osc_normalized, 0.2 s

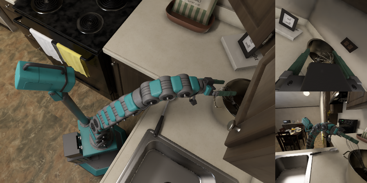R 733 -64 1134, 95 -12 -30, 3 -88 46, 79. Camera 240 -348 1961, 10 40 -91, 97 -24 0

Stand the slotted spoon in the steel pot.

[-0.170, 0.022, 0.020, 0.000, 0.000, 0.000, -0.99]
